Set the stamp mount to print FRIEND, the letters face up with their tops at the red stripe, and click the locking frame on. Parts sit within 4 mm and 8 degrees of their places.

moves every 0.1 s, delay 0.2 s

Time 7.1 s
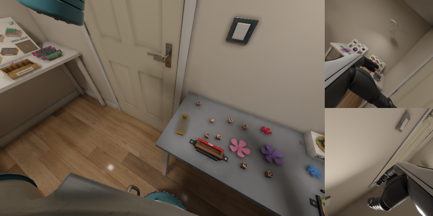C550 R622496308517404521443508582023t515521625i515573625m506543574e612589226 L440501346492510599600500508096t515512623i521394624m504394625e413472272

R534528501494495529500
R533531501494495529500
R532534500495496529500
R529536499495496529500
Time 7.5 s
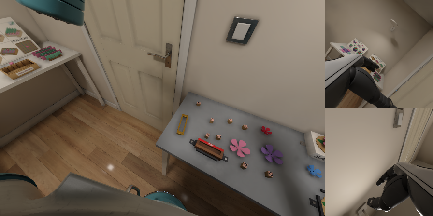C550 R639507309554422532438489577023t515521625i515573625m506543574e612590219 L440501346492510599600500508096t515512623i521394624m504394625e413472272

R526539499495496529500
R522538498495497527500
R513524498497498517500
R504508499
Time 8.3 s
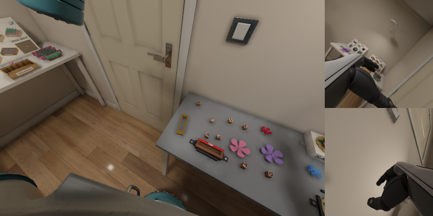C550 R656531308584468544446461575023t515521625i515573625m506543574e613589207 L440501346492510599600500508096t515512623i521394624m504394625e413472272

R512536496496497522500
R514545494495497528500
R512546493495498529500
R508547492495498529500
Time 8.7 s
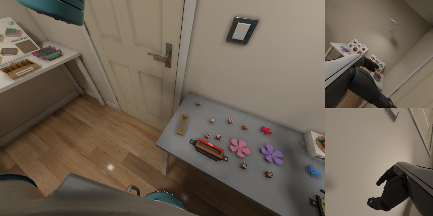C550 R660542307588489547454453575023t515521625i515573625m506543574e613588204 L440501346492510599600500508096t515512623i521394624m504394625e413472272

R504548491495498529500
R501547489495498529500
R498546487495499529500
R494546486495499529500
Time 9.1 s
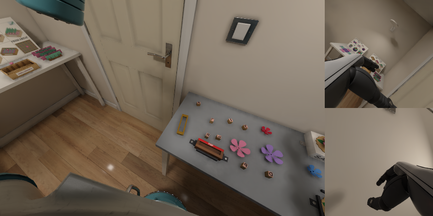C550 R663562304584525549471444577023t515521625i515573625m506543574e614586196 L440501346492510599600500508096t515512623i521394624m504394625e413472272

R491544485495499529500
R487543483495499529500
R485542481495500529500
R482539480494500529500
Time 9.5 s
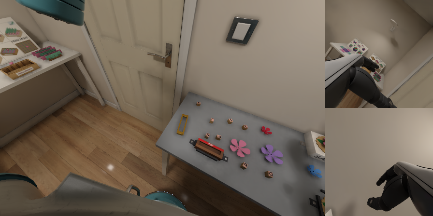C550 R659585297561564547498442582023t515521625i515573625m506543574e614583187 L440501346492510599600500508096t515512623i521394624m504394625e413472272

R479536479494500529500
R476533477494500529500
R474531476493500529500
R471528474493500529500
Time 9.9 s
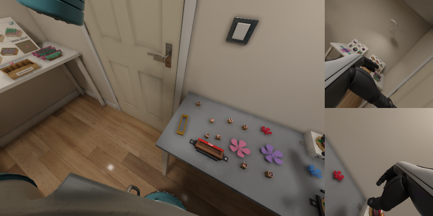C550 R651601289532585541519452585023t515521625i515573625m506543574e613578179 L440501346492510599600500508096t515512623i521394624m504394625e413472272

R470524473493501529500
R468520472493501529500
R468516472493500528500
R471511474493500524500
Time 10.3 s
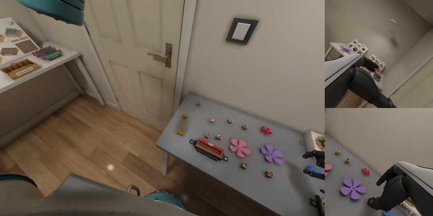C550 R635615276488594531538475589023t515521625i515573625m506543574e613572171 L440501346492510599600500508096t515512623i521394624m504394625e413472272

R477507479494500519500
R485503486496500513500
R491502492498500508500
R496501497
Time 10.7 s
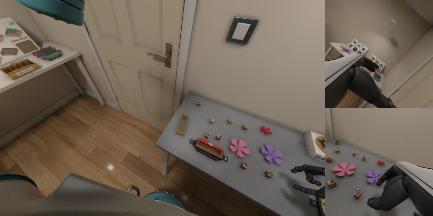C550 R623619266458588523543497590023t515521625i515573625m506543574e610568166 L440501346492510599600500508096t515512623i521394624m504394625e413472272

R499500499
hold
hold
R497505505t500503500i499498500
R493510510t500505499i500498500
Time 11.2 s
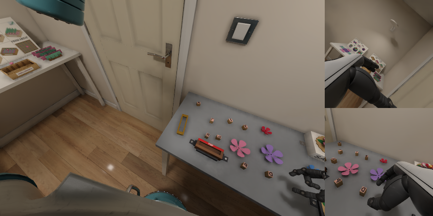C550 R621619264454586522543500590023t515521625i515573625m506543574e609568164 L440501346492510599600500508096t515512623i521394624m504394625e413472272

R490514513499499501500t501514497i501489498m500500498
R488518514t500501500i500499500m500501500
R488519513500500500500t501507499i501493499m500500499
R488517510t499494501i499503501m500500501
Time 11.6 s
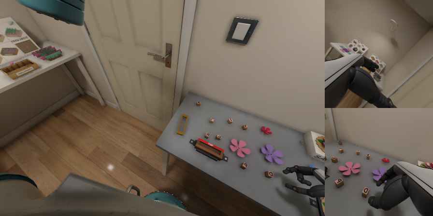C550 R619622267454586522543500590018t515524624i515572625m506543574e611570167 L440501346492510599600500508096t515512623i521394624m504394625e413472272

R491513506t500496501m500500501
R495508503
R498504501
Rt500499500
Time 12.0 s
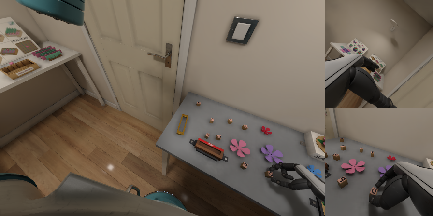C550 R614630272453586521542500591015t515526624i515569625m506543574e611573171 L440501346492510599600500508096t515512623i521394624m504394625e413472272

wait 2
Rt500505500i500495500
hold
Rt500505500i500495500
Rt500505500i500495500
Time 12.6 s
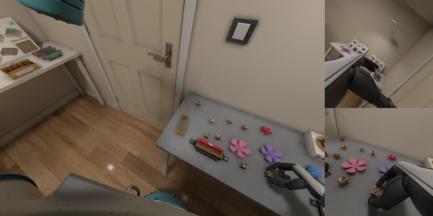C550 R613631272453586522542500591016t515525624i515569625m506544574e611574171 L440501346492510599600500508096t515512623i521394624m504394625e413472272

Rt500504500i500495500
Rt500504500i501495500
Rt500502499i500497499
Rt500506498i501493498m500500498
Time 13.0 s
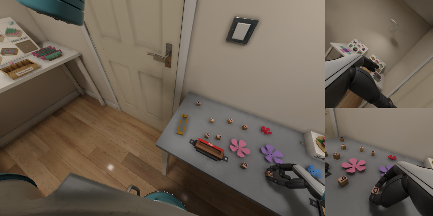C550 R613631272453586521542500591008t515531625i515563626m506544574e611574171 L440501346492510599600500508096t515512623i521394624m504394625e413472272

Rt501510497i502490497m500500497
Rt501511497m500500497
R498495501t501511497i501490497m500500497
R496485502m500500497
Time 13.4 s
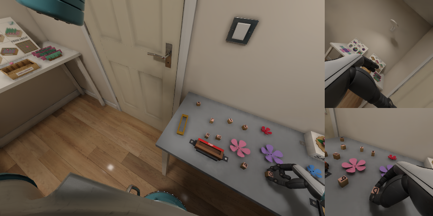C550 R613631272453586521542500591006t515531624i516562626m506544573e611574171 L440501346492510599600500508096t515512623i521394624m504394625e413472272

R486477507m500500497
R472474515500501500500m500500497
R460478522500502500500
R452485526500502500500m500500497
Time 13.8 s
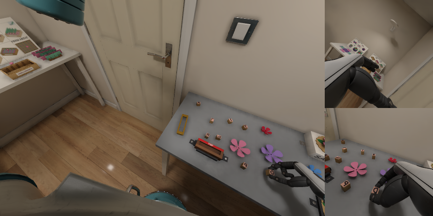C550 R612626273453586521542500591006t515531624i515562625m506544569e611573171 L440501346492510599600500508096t515512623i521394624m504394625e413472272

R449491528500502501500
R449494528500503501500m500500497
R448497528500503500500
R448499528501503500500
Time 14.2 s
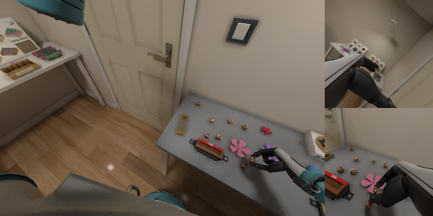C550 R591618284454586522545501589006t515532624i515562625m507544566e608583179 L440501346492510599600500509096t515512623i521394624m504394625e413472272

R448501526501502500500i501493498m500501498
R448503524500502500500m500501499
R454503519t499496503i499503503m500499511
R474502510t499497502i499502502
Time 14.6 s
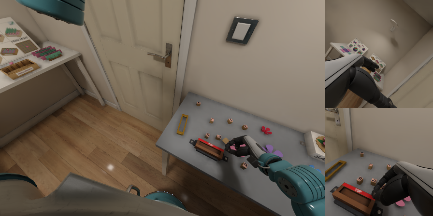C550 R568618296455586525548500587000t516540622i517553623m507544563e596599195 L440501346492510599600500509096t515512623i521394624m504394625e413472272

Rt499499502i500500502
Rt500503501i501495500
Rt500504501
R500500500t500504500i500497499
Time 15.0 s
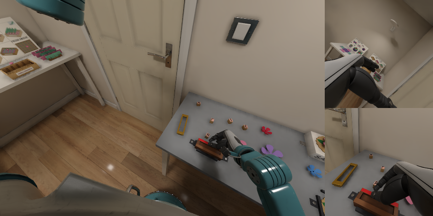C550 R556618301455586525550501587000t515537624i516555626m507543574e586605203 L440501346492510599600500508096t515512623i521394624m504394625e413472272

R503500499t500501499i500498499
R513499495t500495499i499505500
R526498489t500486499i498517501
R539497482500499500500t500483499i498523501
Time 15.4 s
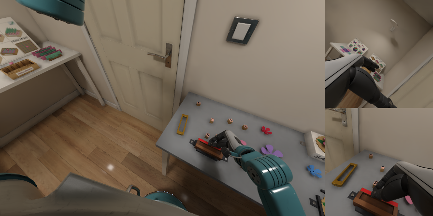C550 R557618301455586525549501587000t515539625i517551625m507543574e587605203 L440501346492510599600500508096t515512623i521394624m504394625e413472272

R548497476500498500500t500486500i499522500
R553497472500498500500i500510499
R553498470500498500500
R553498469500498500500
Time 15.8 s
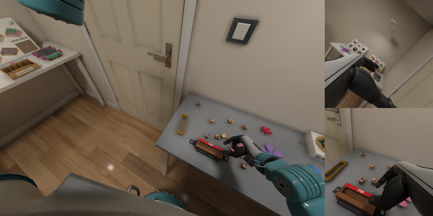C550 R569618295455586525549501587015t515525624i515567626m507543574e598597192 L440501346492510599600500508096t515512623i521394624m504394625e413472272

R553498469500498500500
R552497469500498500500
R552498468500498500500e506463473
R552498468e499474478
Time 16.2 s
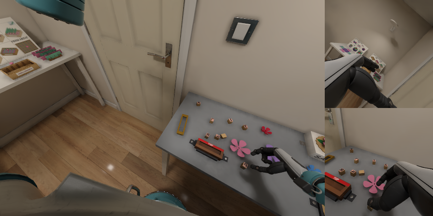C550 R595616281454586523545500589023t515520624i515573626m507543574e611578175 L440501346492510599600500508096t515512623i521394624m504394625e413472272

R549498470500499499500
R539498476
R529499482500499500500
R518500489
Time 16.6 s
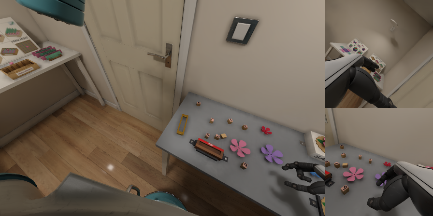C550 R617615267454586522544500590023t515520624i515573626m507543574e612565165 L440501346492510599600500508096t515512623i521394624m504394625e413472272

R510500494
hold
hold
hold
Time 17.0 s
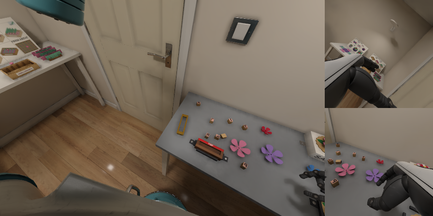C550 R626615262453586522543500590023t515520624i515573626m507543574e610565164 L440501346492510599600500508096t515512623i521394624m504394625e413472272

R494501510500497500500
R488502521501494501500
R482503534501490503500
R477503543501487505500
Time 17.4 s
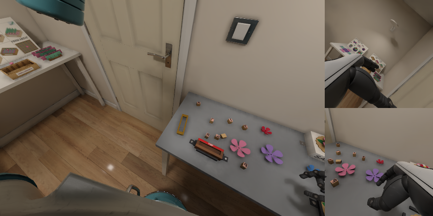C550 R626615262453586522542500591023t515520624i515573626m507543574e611565165 L440501346492510599600500508096t515512623i521394624m504394625e413472272

R478503542501485505500
R480503537501486505500e524496543
R482503534501487505500e518499542
R483504533501487504500e508514542
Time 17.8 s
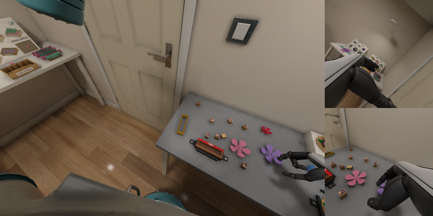C550 R616617279445582513524501597023t515520624i515573626m507543574e622565180 L440501346492510599600500508096t515512623i521394624m504394625e413472272

R483504534501487504500e495532543
R481504536501486505500e487539548
R477506542501485505500e484534559
R474509546500485505500
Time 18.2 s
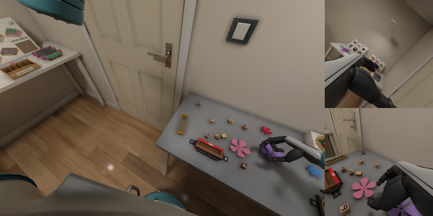C550 R609618293438578502504501600023t515520624i515573626m507543574e626571198 L440501346492510599600500508096t515512623i521394624m504394625e413472272

R477508541500488503500
R483507531500492502500
R490505519
R495503510
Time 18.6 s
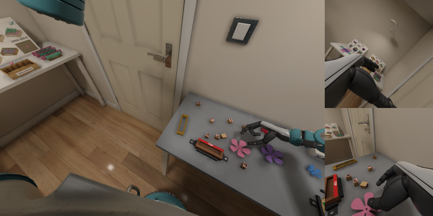C550 R598622310433574488483500599023t515520624i515573626m507543574e619582223 L441501346492510599600500509096t515512623i521394624m504394625e413472272

hold
R500501501
hold
hold
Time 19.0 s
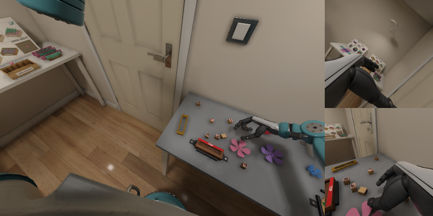C550 R595623315433573486480500598023t515520625i515573626m507543574e616583230 L441501346492510599600500508096t515512623i521394624m504394625e413472272

R494503501t500503500i500497500
R487507502t500505499i500495499m500500499
R481511503500501500500t500503500i500497500m499500500
R479513503501502500500t500504499i500496499
R480514501t500500501i500501500
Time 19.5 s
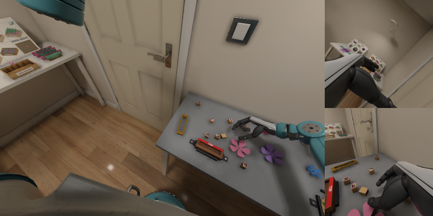C550 R593625316433573486480500598019t515523624i515571626m507543574e615584230 L440501346492510599600500508096t515512623i521394624m504394625e413472272

R483513500t500499500i500501500
R488511499
R492508499
hold
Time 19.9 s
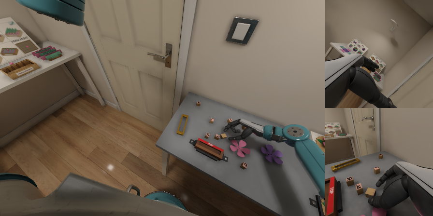C550 R585630317433573488482499598016t515525624i516569625m506543574e612588229 L440501346492510599600500508096t515512623i521394624m504394625e413472272

hold
hold
R500500500t500505500i499496500
hold
Ri500495500
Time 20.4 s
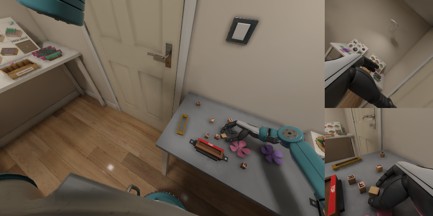C550 R582632316433573488482499598018t515523624i516570625m506543574e611589229 L440501346492510599600500508096t515512623i521394624m504394625e413472272

Rt500504500i500495500
Ri500495500
Rt500503500i500495500
Rt500503500i501494500
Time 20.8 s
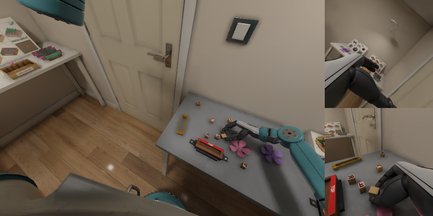C550 R582632316433573488482499598009t515529624i515564626m506543574e611589229 L440501346492510599600500508096t515512623i521394624m504394625e413472272

Rt500502499i500497499
Rt501506499i501494498m501500498
Rt501510497i501491496m501500497
R500495500500500498500
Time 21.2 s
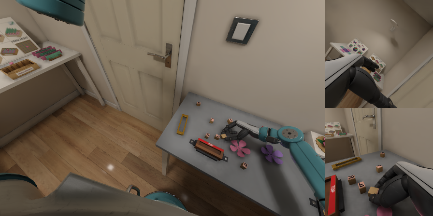C550 R582632316433573488482499598008t515530624i516562626m506543574e611589229 L440501346492510599600500508096t515512623i521394624m504394625e413472272

R500486500501501496500t501511497i502490497m500500497
R499480501503501490500m500500497
R498479501505501480500m500500497
R497481500507500473500i501490497m500500497
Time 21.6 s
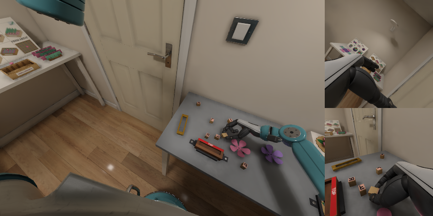C550 R582629316436576489483499598006t515531624i516561625m507543571e612588228 L440501346492510599600500508096t515512623i521394624m504394625e413472272

R497483501508500471500
R497485502508501470500m500500497
R498486504508501469500
R499489506508501469500m500500497
